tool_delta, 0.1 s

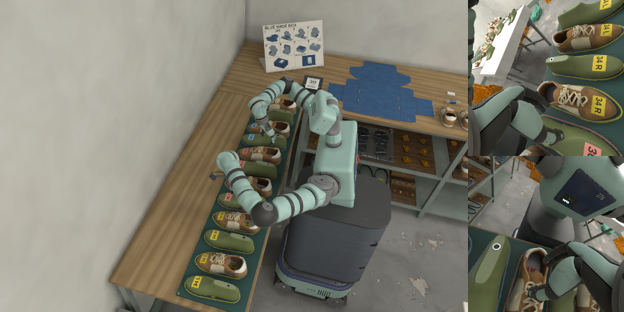R 177 1226 1317, -10 96 26, 67 26 -70, 47, tips 12 9 105, 18 69 105, 4 70 105. L 24 1226 948, -9 96 26, -66 -26 70, 45, tips 13 -11 105, 18 -69 106, 3 -68 106. Base. Camera 1348, 1 72 70, 100 -1 0

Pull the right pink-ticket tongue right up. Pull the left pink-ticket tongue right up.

R495504498508489479492t500507499i500495500m500495500 L446515510493509480493t500494499i500505500m500504499 B500500500
